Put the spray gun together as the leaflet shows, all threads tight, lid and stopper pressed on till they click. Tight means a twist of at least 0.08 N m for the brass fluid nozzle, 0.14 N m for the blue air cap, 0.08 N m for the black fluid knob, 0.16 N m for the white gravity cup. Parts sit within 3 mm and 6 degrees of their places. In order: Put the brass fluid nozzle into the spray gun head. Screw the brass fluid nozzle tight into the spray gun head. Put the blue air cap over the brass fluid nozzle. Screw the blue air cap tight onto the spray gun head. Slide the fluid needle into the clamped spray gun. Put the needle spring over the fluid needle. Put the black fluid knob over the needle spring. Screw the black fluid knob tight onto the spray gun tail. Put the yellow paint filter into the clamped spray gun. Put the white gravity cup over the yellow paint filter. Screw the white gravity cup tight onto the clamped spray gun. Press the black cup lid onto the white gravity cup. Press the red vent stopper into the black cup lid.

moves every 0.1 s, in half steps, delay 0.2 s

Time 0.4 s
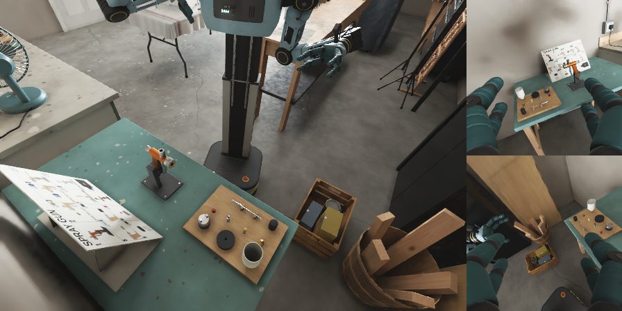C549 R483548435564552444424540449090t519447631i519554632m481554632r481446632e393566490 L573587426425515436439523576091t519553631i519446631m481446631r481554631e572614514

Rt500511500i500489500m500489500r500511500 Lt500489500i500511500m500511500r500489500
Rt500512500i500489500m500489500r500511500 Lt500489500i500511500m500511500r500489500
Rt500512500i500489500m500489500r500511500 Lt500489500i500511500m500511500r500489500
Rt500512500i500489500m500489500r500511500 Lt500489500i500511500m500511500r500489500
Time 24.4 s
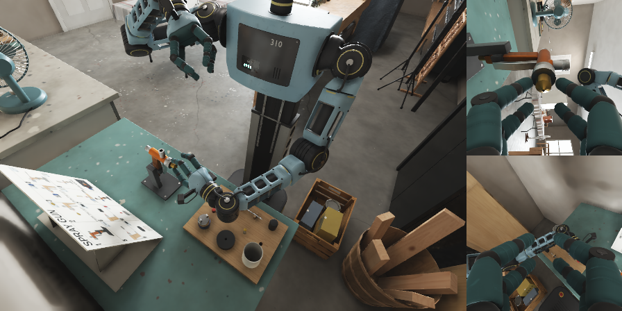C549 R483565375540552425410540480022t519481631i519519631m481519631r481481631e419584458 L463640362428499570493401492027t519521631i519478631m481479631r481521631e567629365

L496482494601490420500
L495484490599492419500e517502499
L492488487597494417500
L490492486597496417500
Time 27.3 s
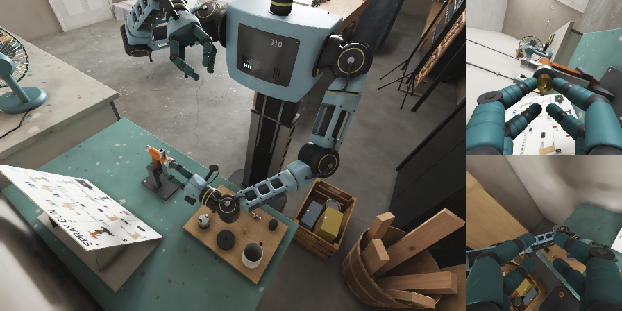C549 R483565375540552425410540480022t519481631i519519631m481519631r481481631e419584458 L458643355418500558521593530014t518515631i519485631m481494628r481506628e570625356

L503482499425500553500
L504478499398500571500
L505476504389500579500e497508516
L508478507387500580500e500510519
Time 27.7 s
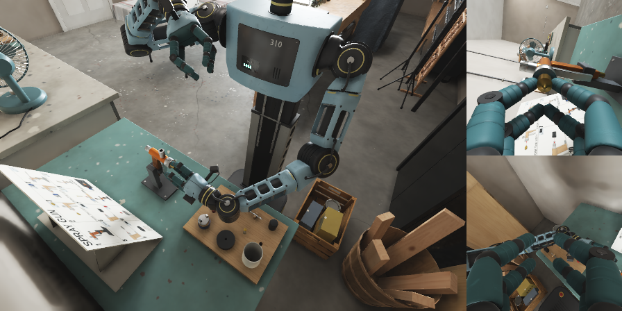C549 R483565375540552425410540480022t519481631i519519631m481519631r481481631e419584457 L458641355418500558496600495013t518515631i519485631m481494628r481506628e570625357

L511480510386500582500e502512520
L513482513386500582500e506512519
L514486515387500580500e508514520
L515490518387500580500
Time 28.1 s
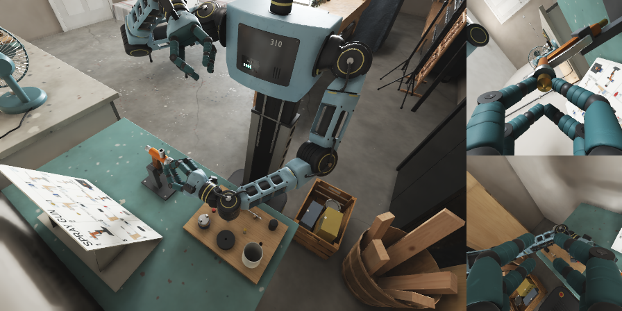C549 R483565375540552425410540480022t519481631i519519631m481519631r481481631e419584458 L459637356419500558458569441013t519515631i519485631m481494628r481506628e571627360

L517496518387500580500
L517500518386500582500
L515506518386500582500
L514510515386500582500
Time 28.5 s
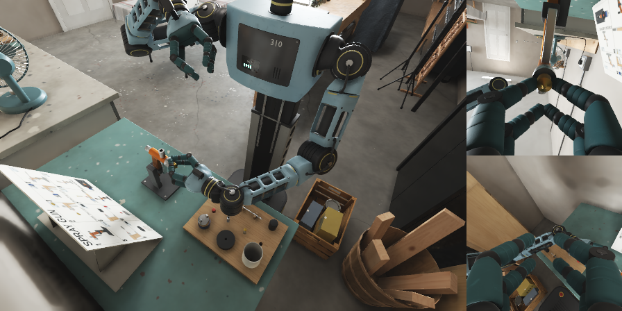C549 R483565375540552425410540480022t519481631i519519631m481519631r481481631e419584458 L461636360419500558443481420013t519515631i519485631m481494628r481506628e573630364

L513514513386500582500
L511516510387500580500
L508520507387500580500e494508523
L505520504386500582500e489506521
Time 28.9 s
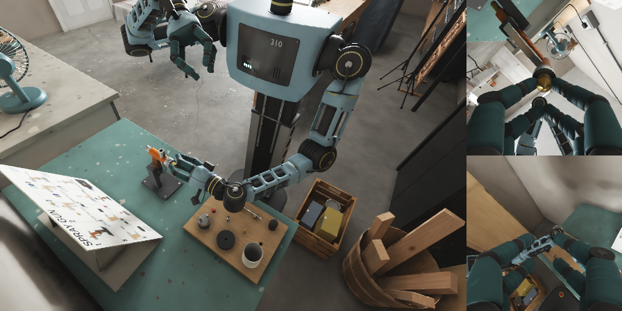C549 R484565375540552425410540480022t519481631i519519631m481519631r481481631e419584458 L463638362419500558465420452013t519515631i519485631m481494628r481506628e574631368

L503522499386500582500e485504518
L499520496386500582500
L496520492386500582500
L496516488386500582500
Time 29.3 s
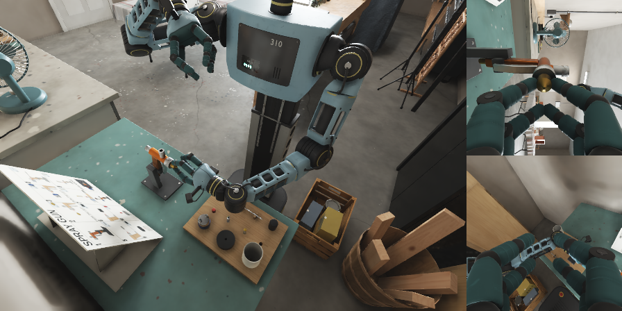C549 R484565375540552425410540480022t519481631i519519631m481519631r481481631e419584457 L463642363419500558512402517013t518515631i519485631m481494628r481506628e572632371

L492514485387498580500
L492508485395498575500e470496509
L496504488428500552500e467498523
L498500493463500528500
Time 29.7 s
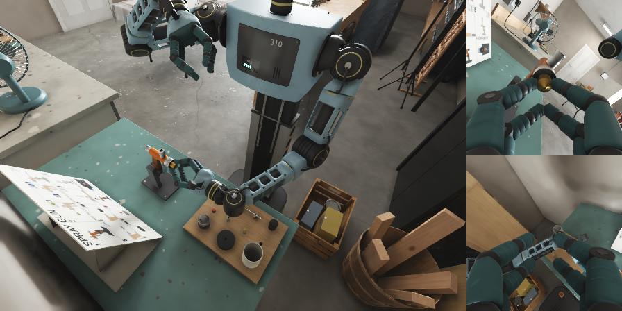C549 R483565375540552425410540480022t519481631i519519631m481519631r481481631e419584457 L461645361419500558553459574014t518515631i519485631m481494628r481506628e568632372

hold
hold
hold
hold
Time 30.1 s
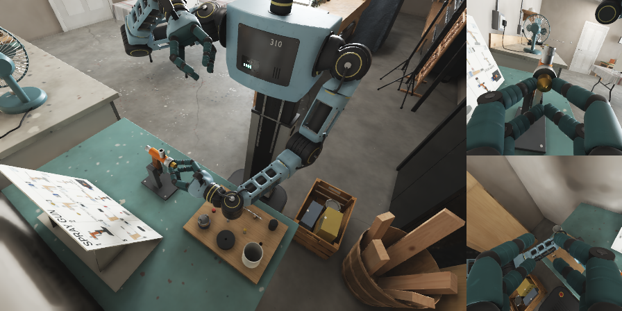C549 R483565375540552425410540480022t519481631i519519631m481519631r481481631e419584457 L461646360419500558557479579013t518515631i519485631m481494628r481506628e565632374

Lt500490496i500516493m500508496r500492496
Lt500495498i500507497m500504498r500496498
Lt500501500i500499500m500499500r500501500
Lt500502500i500497500m500497500r500503500
Lt500504500i500495500m500496500r500504500
Lt500506500i500493500m500490501r500510501
Lt500506500i500496500m500489502r500511502
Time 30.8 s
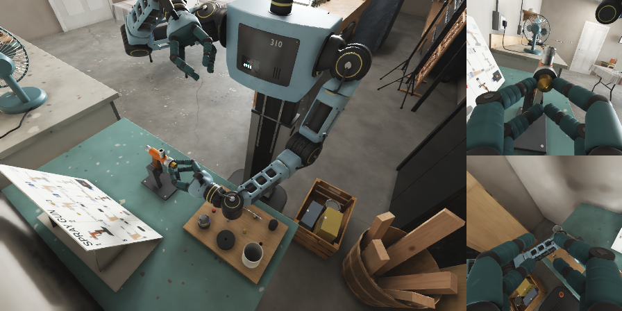C549 R483565375540552425410540480022t519481631i519519631m481519631r481481631e419584457 L461645360419500558557478580019t518518631i519483631m481492628r481508628e565632374

Lt500502500m500490502r500510502
L503500503501500498500
L506498506528500480500m500496501r500504501
L511494512566500453500
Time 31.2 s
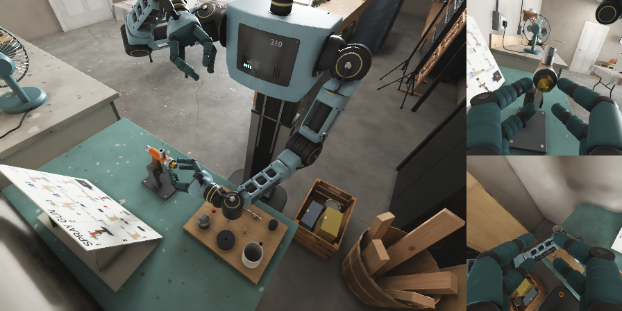C549 R483565375540552425410540480022t519481631i519519631m481519631r481481631e419584457 L461645360419500558557478579028t518522631i519479631m481481630r481519630e565632374

L513488513597500431500
L515484513611500421500e515506507
L513480513616500418500e512504508
L509478509616500417500e509502505
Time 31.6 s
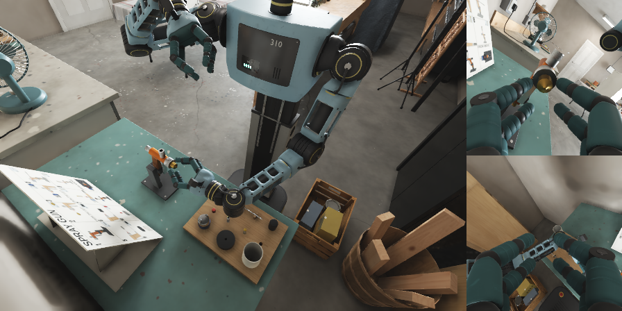C549 R484565375540552425410540480022t519481631i519519631m481519631r481481631e419584457 L462644362418500558539427556027t518522631i519479631m481479631r481521631e568633375

L504476506616500417500
L502476501616500417500
L501478496616500418500
L498478493616500418500e496496486
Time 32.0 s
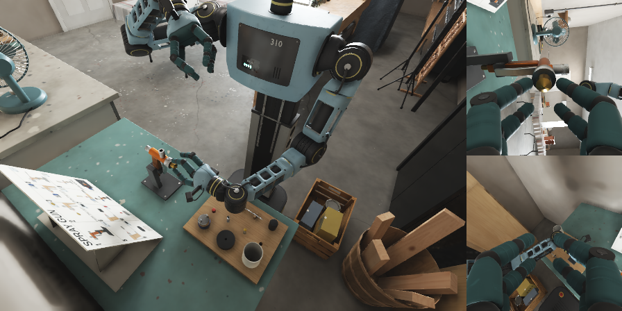C549 R484565375540552425410540480022t519481631i519519631m481519631r481481631e419584458 L463640363419501558492401491027t518522631i519479631m481479631r481521631e570633375

L497480491616500418500e492496487
L494482487616500417500e489494484
L492488485618500417500e487492481
L489492484618500417500e486490478
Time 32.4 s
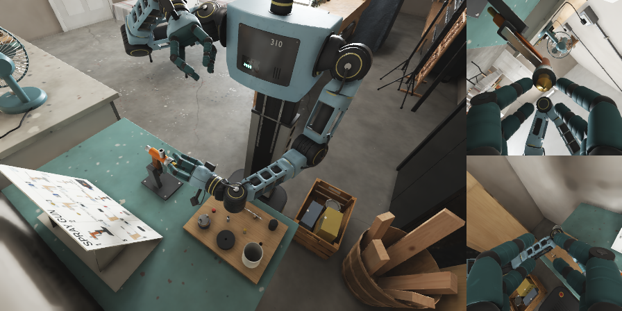C549 R484565375540552425410540480022t519481631i519519631m481519631r481481631e419584458 L462637361419500558451445433027t518522631i519479631m481479631r481521631e570632373

L489496482616500418500e486488478
L489502482616500417500e486488478
L491506482616500417500e485488480
L492512485616500417500e487490483
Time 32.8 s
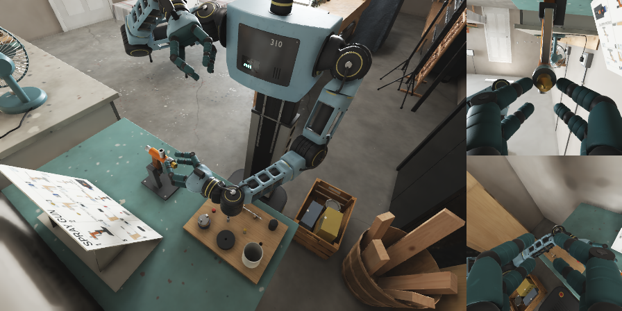C549 R484565375540552425410540480022t519481631i519519631m481519631r481481631e419584458 L460636358419500558444528422027t518522631i519479631m481479631r481521631e567631370

L493516489616500418500
L496518492616500418500
L497520495614500418500
L503520499616500417500
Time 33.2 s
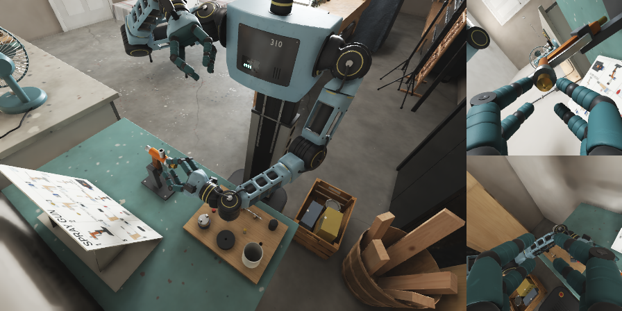C549 R483565375540552425410540480022t519481631i519519631m481519631r481481631e419584458 L458639355418499558476591467027t518522631i519479631m481479631r481521631e566629367

L506520502616500417500e497498495
L506520506616500418500
L506514508588502439500
L504508506549502466500
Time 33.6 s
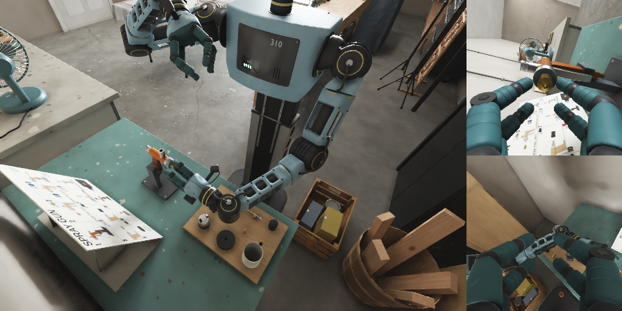C549 R484565375540552425410540480022t519481631i519519631m481519631r481481631e419584458 L458643355418500558525590536027t518522631i519479631m481479631r481521631e566629366

L504502501517500487500
hold
hold
Lt500498500i500502500m500501500r500499500
